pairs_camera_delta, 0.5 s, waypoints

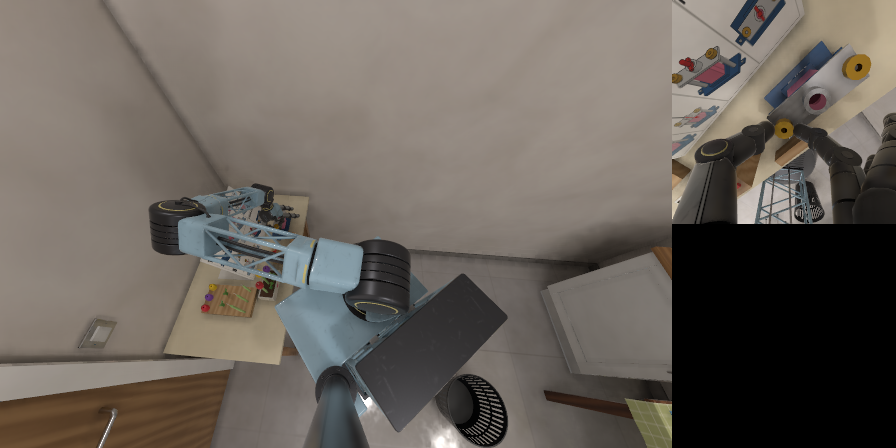R -331 7 1233, 0 51 86, 78 -54 32, 24, tips 0 -25 176, 30 124 157, 0 23 178, -30 125 157. Base. Camera 1182, 0 -50 -86

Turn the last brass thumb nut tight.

position x=+0 y=+0 z=+0 rotation rx=+0.1 ry=+12.0 rz=+19.4 grip=-17 thumb thumb_x=+0 thumb_y=+7 thumb_z=-2 index index_x=+0 index_y=-7 index_z=+7 middle middle_x=+0 middle_y=-13 middle_z=-5 ring ring_x=+0 ring_y=-10 ring_z=+8 | base forward=+0 left=+0 turn_left=-0.1
